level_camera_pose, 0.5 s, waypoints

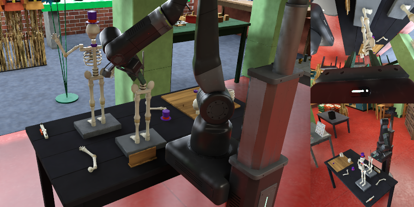R -54 457 1145, 38 80 46, -75 -4 66, 41. Base. Camera 814, 1 44 90, 100 -3 0
R486614536538580546425496566041 B500500500

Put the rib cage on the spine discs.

R506624538527585544418496558041
